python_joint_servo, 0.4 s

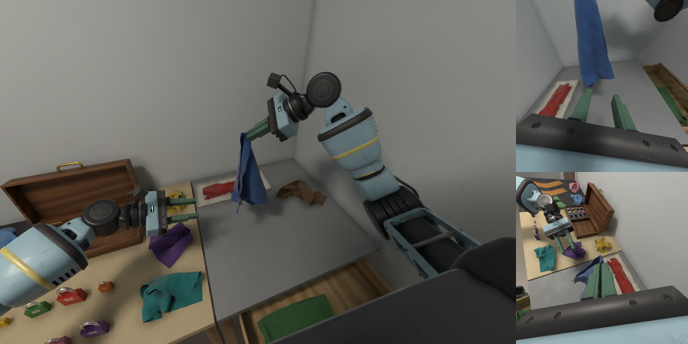R joints 66 27 -22 95 74 -88 -45, 557 -153 1220, 41 69 -60, 90 -21 38, 2. L joints 63 36 -66 84 127 -41 -92, 520 43 1026, 15 -94 -30, -94 -4 -35, 36. Torso joints 518. Base. Head -17 37. Camera 93 -26 1457, 76 -24 -60, -30 -96 0
right.servo_j([1.153, 0.479, -0.382, 1.654, 1.289, -1.532, -0.786])
right.gripper.move(0.002)
left.servo_j([1.095, 0.634, -1.158, 1.473, 2.221, -0.718, -1.611])
left.gripper.move(0.036)
torso.move(0.518)
base.move(0.000, 0.000, 0.000)
head.move(-0.300, 0.650)

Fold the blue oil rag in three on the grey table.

right.servo_j([1.148, 0.459, -0.351, 1.631, 1.300, -1.559, -0.516])
right.gripper.move(0.003)
